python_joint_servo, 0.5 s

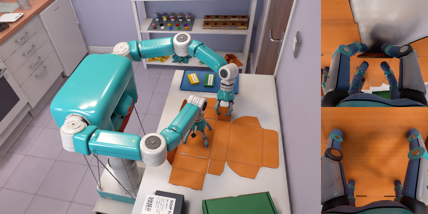R joints 88 22 -74 77 87 -88 -61, 482 -9 12, 1 0 -100, -68 73 -1, 126, tips 0 -73 123, 74 0 123, 0 74 123, -73 0 123. L joints 92 38 -86 59 -65 73 78, 591 138 40, -2 -27 -96, 74 65 -20, 38, tips 0 26 123, 26 0 123, 0 -26 123, -26 0 123. Torso joints 381. Base. Camera 592 -751 973, -25 66 -71, 96 24 -11
right.servo_j([1.537, 0.378, -1.285, 1.340, 1.513, -1.536, -1.061])
right.gripper.move(0.126)
right.move_thumb(0.000, -0.073, 0.123)
right.move_index(0.074, 0.000, 0.123)
right.move_middle(0.000, 0.074, 0.123)
right.move_ring(-0.073, 0.000, 0.123)
left.servo_j([1.608, 0.665, -1.504, 1.037, -1.138, 1.280, 1.365])
left.gripper.move(0.038)
left.move_thumb(0.000, 0.026, 0.123)
left.move_index(0.026, 0.000, 0.123)
left.move_middle(0.000, -0.026, 0.123)
left.move_ring(-0.026, 0.000, 0.123)
torso.move(0.381)
base.move(0.000, 0.000, 0.000)

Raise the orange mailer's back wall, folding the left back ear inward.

right.servo_j([1.516, 0.372, -1.302, 1.339, 1.496, -1.516, -1.061])
right.move_thumb(0.000, -0.074, 0.123)
right.move_index(0.073, 0.000, 0.123)
right.move_middle(0.000, 0.072, 0.123)
left.servo_j([1.670, 0.586, -1.548, 0.996, -1.180, 1.325, 1.428])
left.gripper.move(0.000)
left.move_thumb(0.000, 0.001, 0.111)
left.move_index(-0.008, 0.000, 0.105)
left.move_middle(0.000, 0.008, 0.106)
left.move_ring(0.008, 0.000, 0.105)
